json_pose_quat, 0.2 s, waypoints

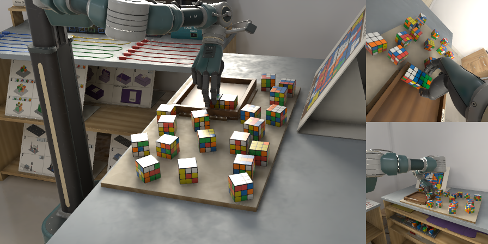R 517 -128 66, 0 -1 -100, 6 -100 1, 48, tips 14 15 124, 24 78 125, 6 78 126, -10 40 66, -21 40 58. Base. Camera 942 -1360 657, -35 82 -46, 93 36 -6
{"arm": {"position": [0.517, -0.128, 0.066], "rotation": [0.004, 1.000, 0.030, 0.000], "gripper": 0.048, "thumb": [0.014, 0.015, 0.124], "index": [0.024, 0.078, 0.125], "middle": [0.006, 0.078, 0.126], "ring": [-0.010, 0.040, 0.066], "little": [-0.021, 0.040, 0.058]}, "base": [0.000, 0.000, 0.000]}

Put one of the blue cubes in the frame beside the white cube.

{"arm": {"position": [0.519, -0.131, 0.085], "rotation": [0.004, 0.999, 0.034, -0.001], "gripper": 0.050, "thumb": [0.015, 0.013, 0.124], "index": [0.024, 0.080, 0.125], "middle": [0.006, 0.080, 0.126], "little": [-0.021, 0.039, 0.060]}}
